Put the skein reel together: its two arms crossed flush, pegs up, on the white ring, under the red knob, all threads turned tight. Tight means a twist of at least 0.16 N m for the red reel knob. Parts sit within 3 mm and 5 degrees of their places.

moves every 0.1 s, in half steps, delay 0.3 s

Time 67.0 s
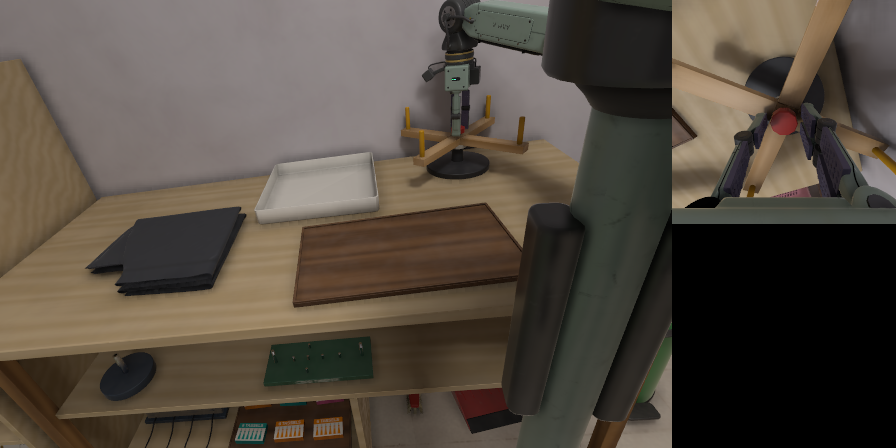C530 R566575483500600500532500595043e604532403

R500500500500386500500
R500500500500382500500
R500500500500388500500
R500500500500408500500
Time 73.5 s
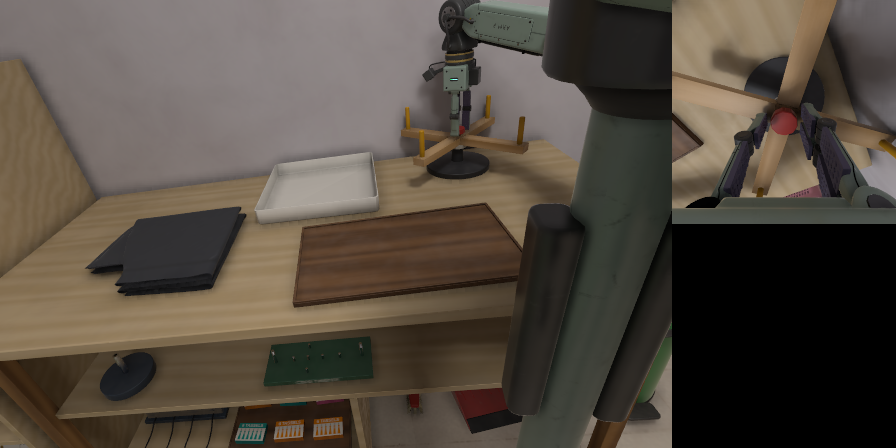C530 R566576483500600500532500595043e604532403

R500500500500392500500
R500500500500392500500
R500500500500392500500
R500500500500392500500
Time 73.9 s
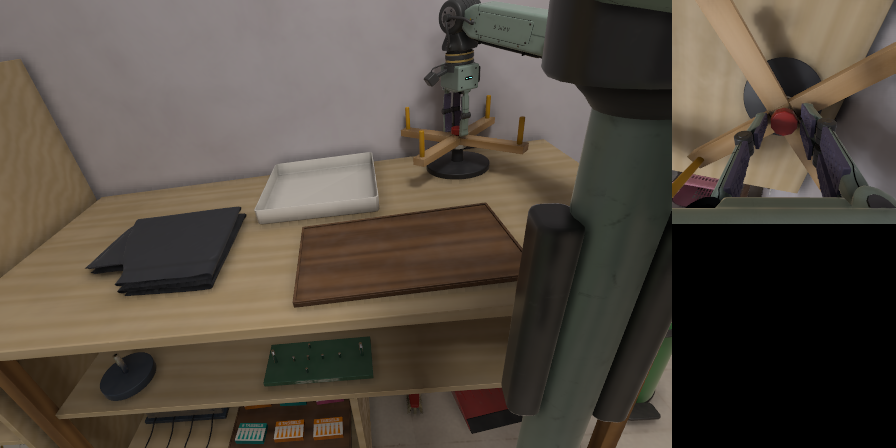C530 R566576483500600500465500594043e605533404

R500500500500396500500
R500500500500414500500
R500500500500436500500
R500500500500464500500
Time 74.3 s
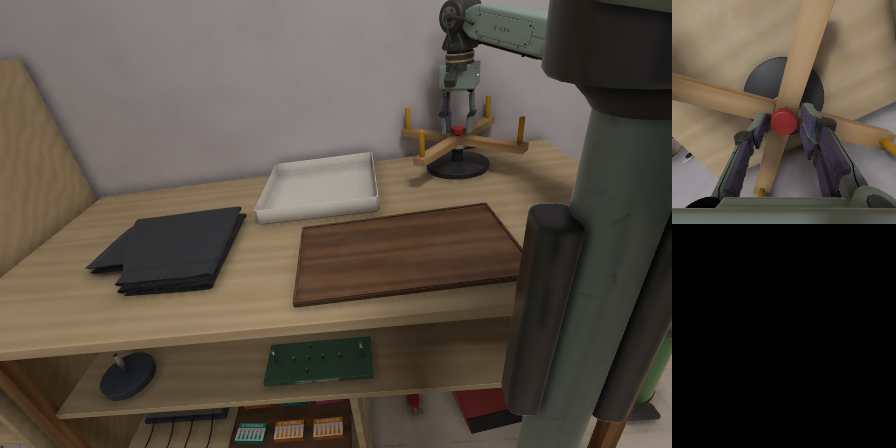C530 R566575483500600500410500543043e605534404

hold
hold
R500500500500500500460
R500500500500500500460
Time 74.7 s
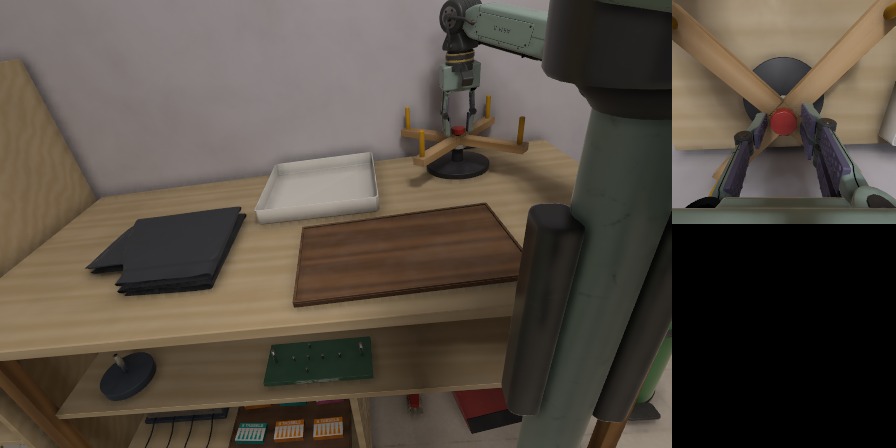C530 R566576483500600500400500505043e605535404

R500500500500500500460
R500500500500502500461
hold
hold
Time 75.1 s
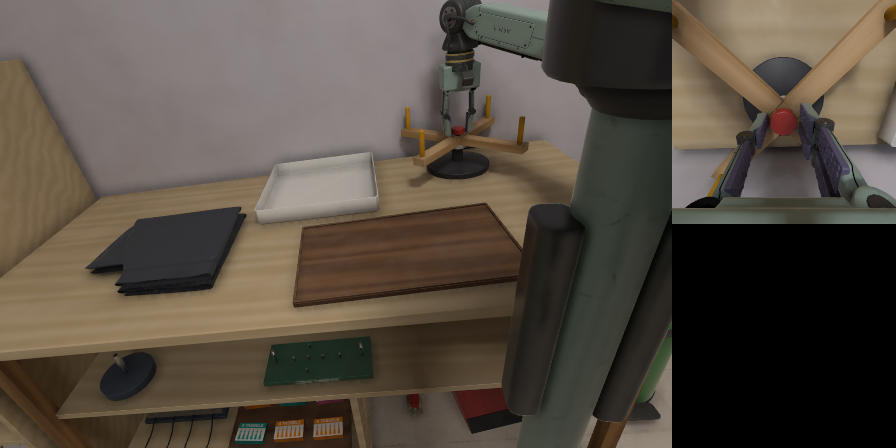C530 R566576483500600500400500505036e605535404

hold
hold
R500500500500504500500
R500500500500526500500
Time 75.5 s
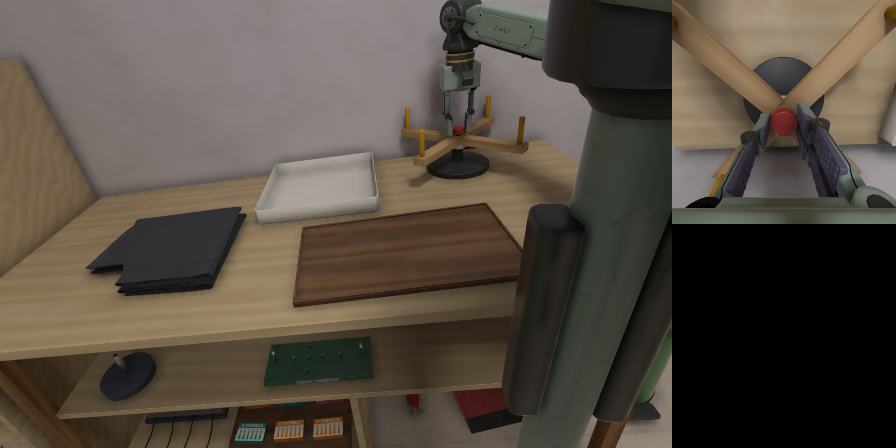C530 R566576483500600500400500506032e605535404

R499500502500552500500
R499500502500582500500
R499500502500600500500
R500500500500612500500
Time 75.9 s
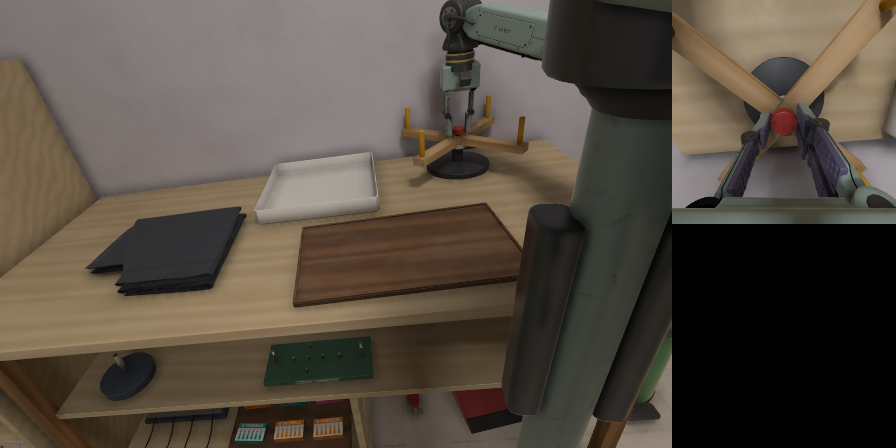C530 R566576483500600500402500518032e605535404

R500500500500612500500
R500500500500614500500
R500500500500614500500
R500500500500612500500
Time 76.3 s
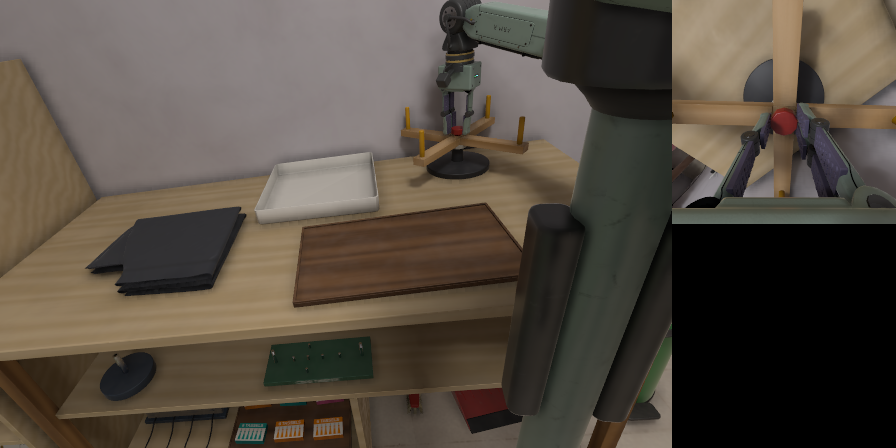C530 R566576483500600500436500577032e605534404

R500500500500614500500
R500500500500614500500
R500500500500612500500
R500500500500612500500
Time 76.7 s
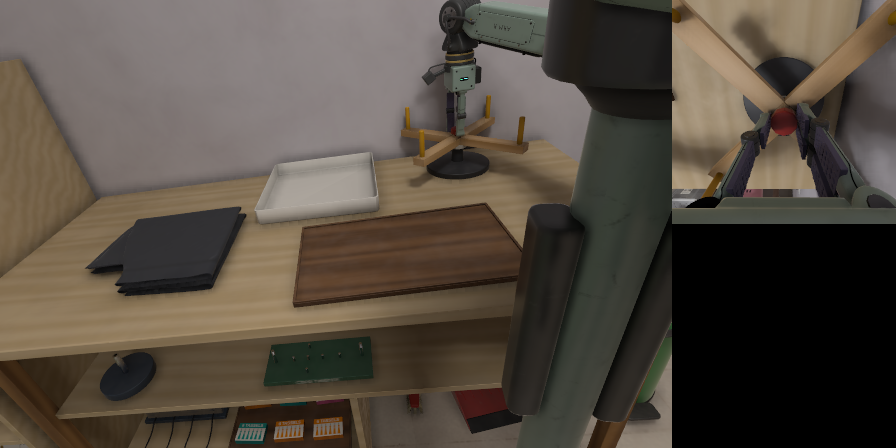C530 R566576483500600500512500599032e605533403

R500500500500616500500
R500500500499616502500
R500500500499616502500
R500500500499612502500
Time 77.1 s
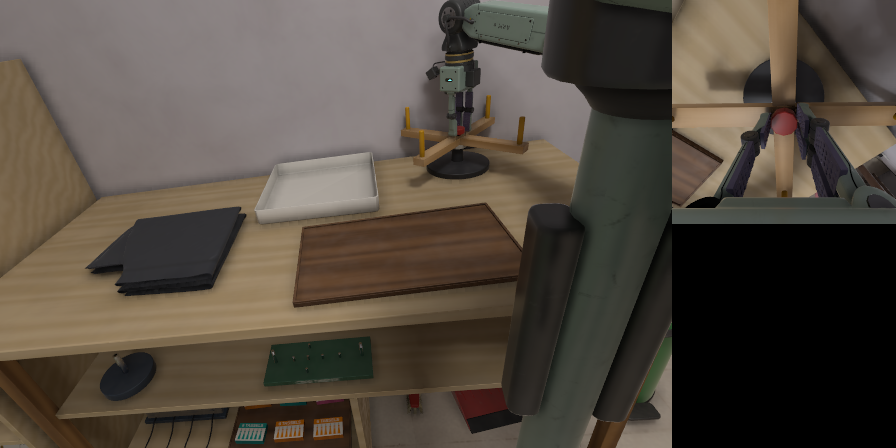C530 R566576483500600500579499561032e604531403

R500500500499614502500
R500500500499612502500
R500500500500612500500
R500500500500614500500
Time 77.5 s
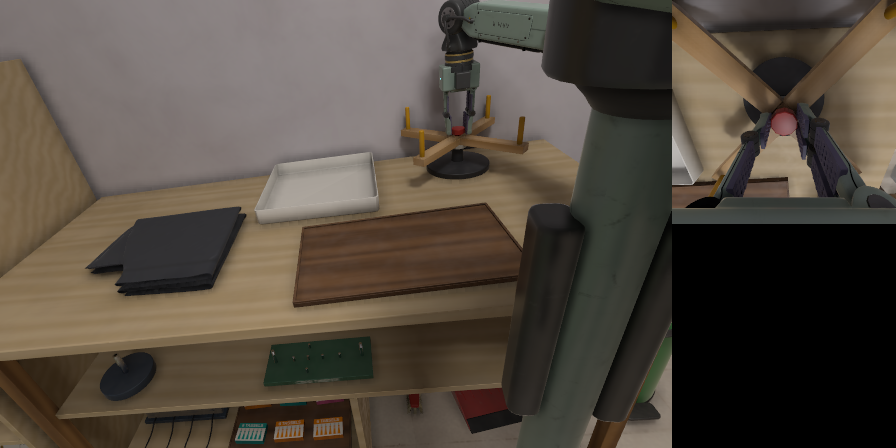C530 R566576483501600500599499484032e604530403

R498500499502614501500
R498500499502614501500
R498500499500612500500
R498500499502612501500
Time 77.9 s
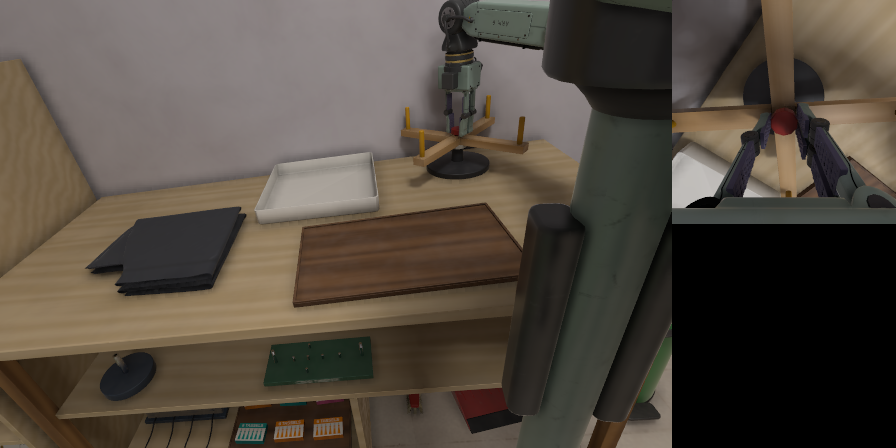C530 R566576483500600500557499418032e603528402

R498500499502610501500
R498500499500584500500
R498500499500558500500
R498500499500532500500
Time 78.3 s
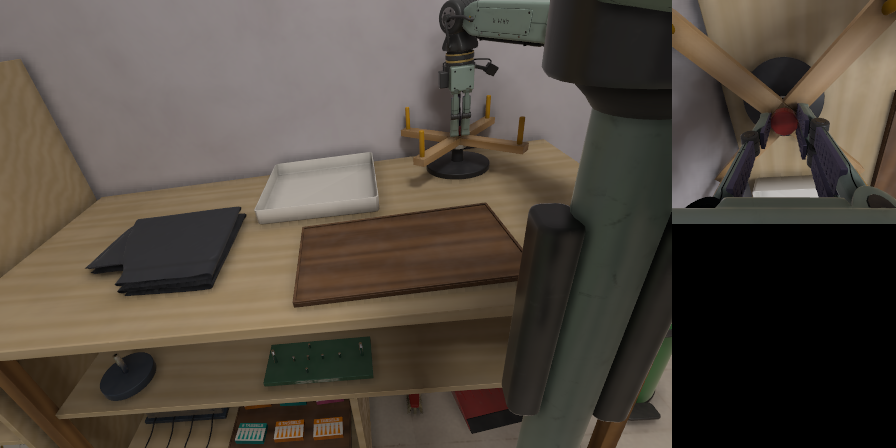C530 R566576483500600500482500402032e603526402

Re499506502
hold
hold
R498500499498502501518
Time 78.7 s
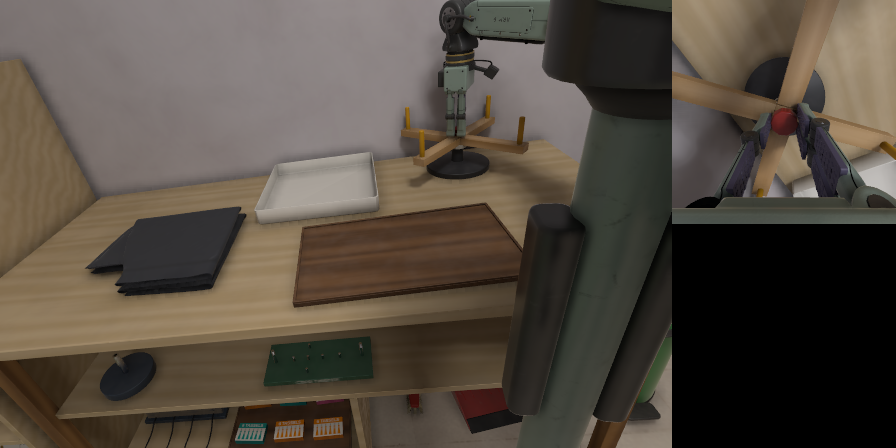C530 R566576483500600501450501413032e603524401

hold
hold
R500500500500502500500
hold
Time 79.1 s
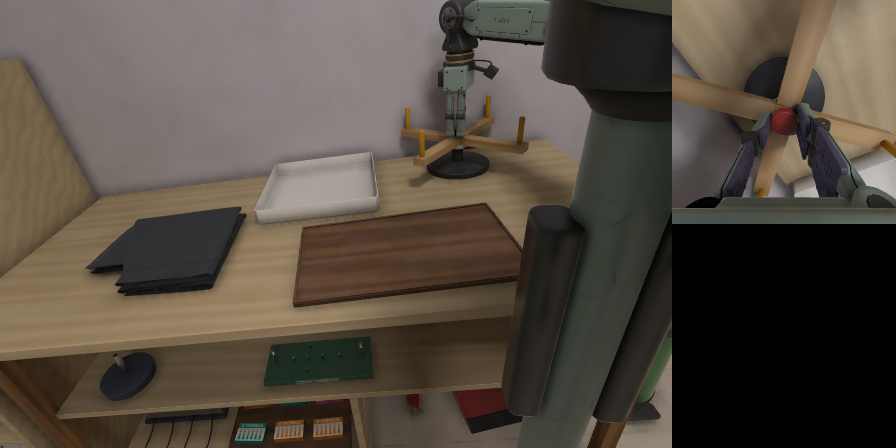C530 R566576483500600500449500414036e603525401

hold
R502496501
R502472501
R501444498500500500520
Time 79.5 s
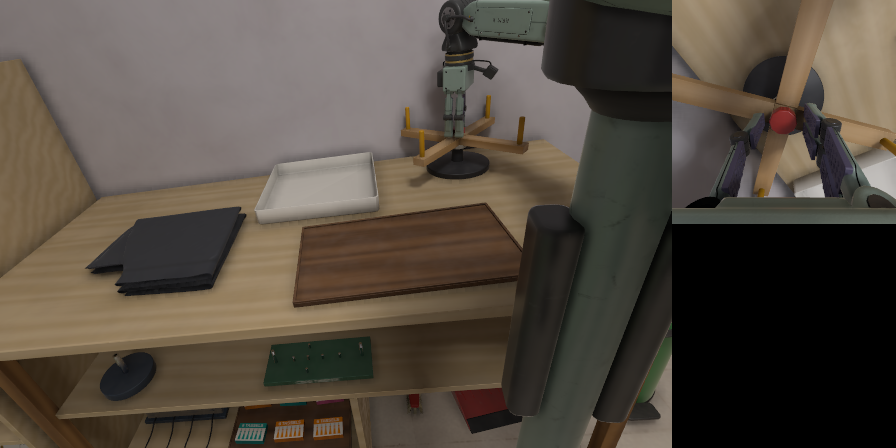C530 R566576483500600500448500414050e603525401

R499418489
R498406479
R498406458
R499418439
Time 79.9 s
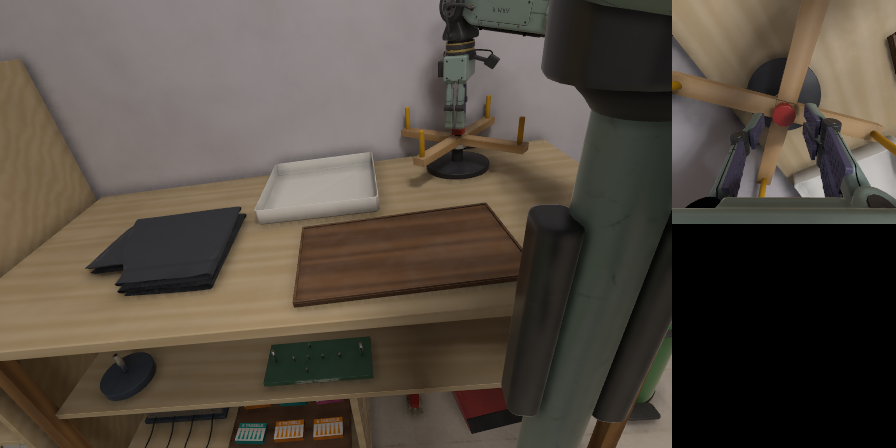C530 R566568483500600500448500414052e601523401

R500438421
R501452411
R501472419e556476458
R500486442e542500477
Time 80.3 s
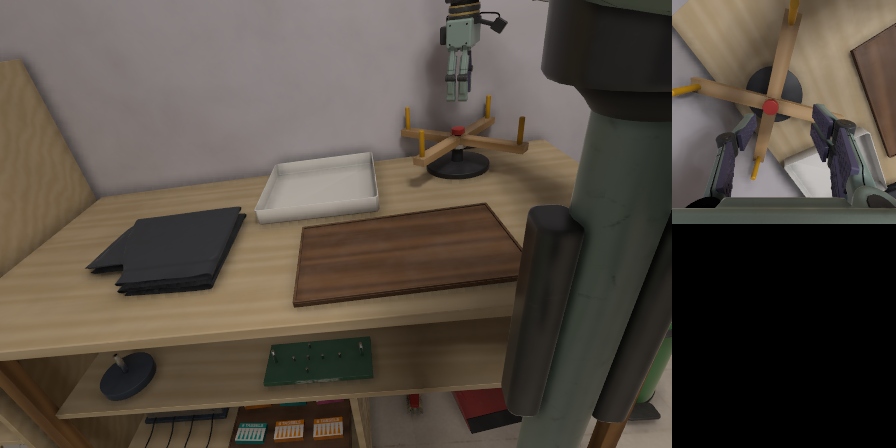C530 R566550473500600501448500414070e603514396

R499496468e525508493
R500500487e508506500
hold
R500502500
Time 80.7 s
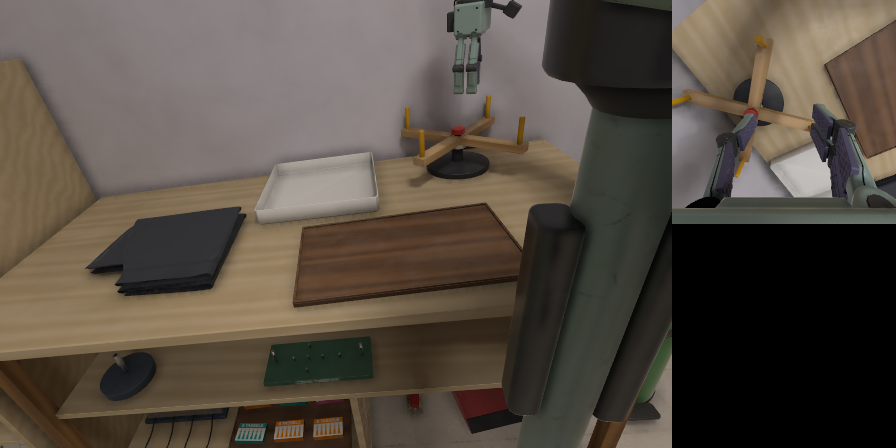C530 R565545459500600501448501414070e613508387

hold
hold
hold
hold
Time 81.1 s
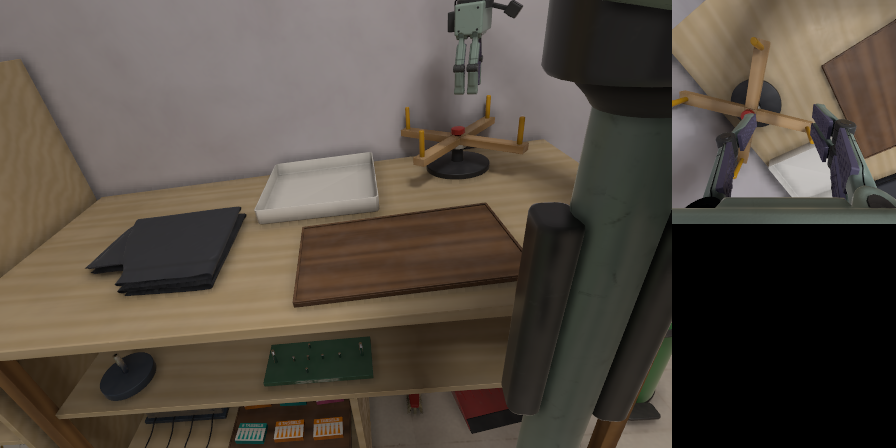C530 R565545458500600500448500414070e614509386

hold
hold
hold
hold
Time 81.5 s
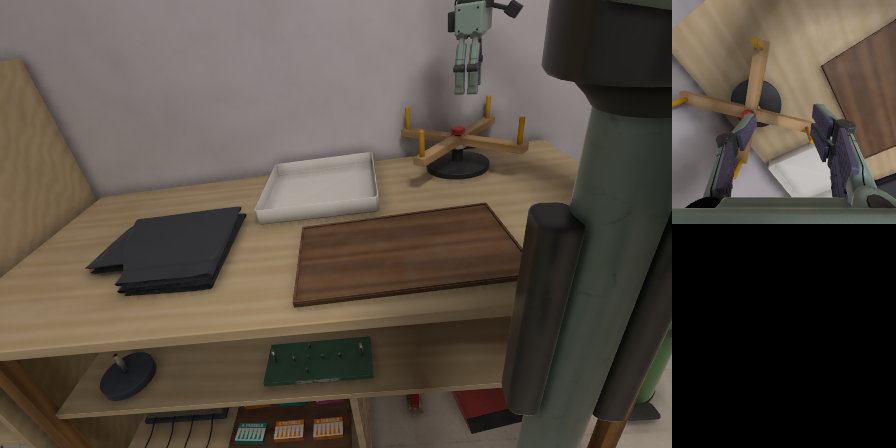C530 R565545458500600500448500414070e614509387

hold
hold
hold
hold
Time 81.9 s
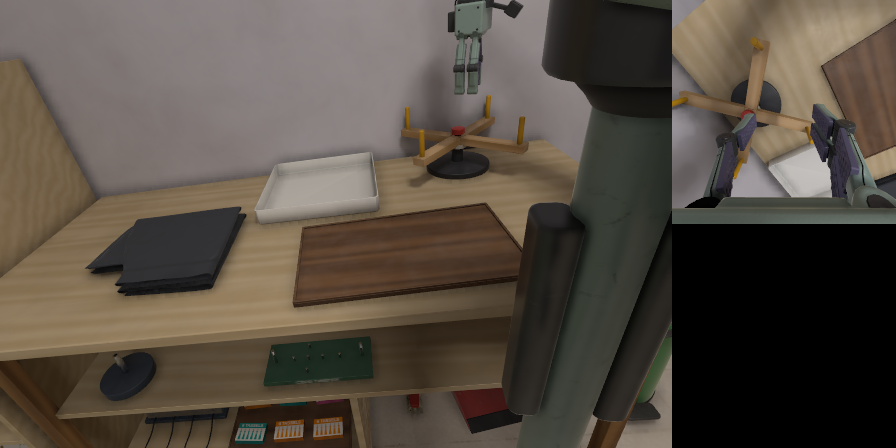C530 R565545458500600500448500414070e614509387

done
